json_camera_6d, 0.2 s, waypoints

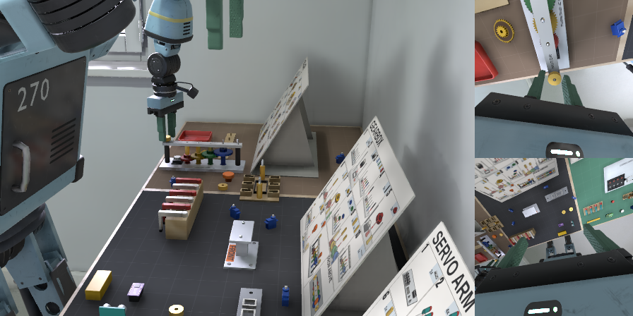R -17 -185 845, 0 94 35, -24 34 -91, 110. L -203 -67 1622, 0 93 36, -50 31 -81, 34. Base. Camera 600, 0 -94 -35
{"right": {"position": [-0.017, -0.185, 0.845], "rotation": [0.971, 0.085, -0.223, -0.239, 0.338, -0.910], "gripper": 0.110}, "left": {"position": [-0.203, -0.067, 1.622], "rotation": [0.867, 0.182, -0.464, -0.499, 0.308, -0.810], "gripper": 0.034}, "base": [0.000, 0.000, 0.000]}

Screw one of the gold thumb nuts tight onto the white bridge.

{"right": {"position": [-0.017, -0.185, 0.845], "rotation": [0.971, 0.086, -0.223, -0.239, 0.338, -0.910], "gripper": 0.110}, "left": {"position": [-0.203, -0.066, 1.623], "rotation": [0.999, 0.026, -0.045, -0.051, 0.356, -0.933], "gripper": 0.034}, "base": [0.000, 0.000, 0.000]}
